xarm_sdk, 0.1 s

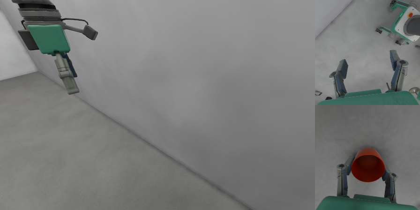R 188 -409 22, 0 0 -100, 94 -34 0, 64. L 389 290 907, 0 0 -100, -76 -64 0, 100. Base. Camera 128 13 1047, 80 12 -58, 15 -99 0
right.set_servo_cartesian([188.2, -409.1, 21.8, 180.0, 0.0, 70.2])
right.set_gripper_position(470)
left.set_servo_cartesian([388.5, 290.4, 906.8, 179.9, -0.1, -49.9])
left.set_gripper_position(735)
base.move(0.0, 0.0, 0.0)

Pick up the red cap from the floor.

right.set_servo_cartesian([188.5, -409.1, 25.4, 179.9, 0.0, 70.2])
right.set_gripper_position(448)
base.move(0.0, -0.1, 0.0)
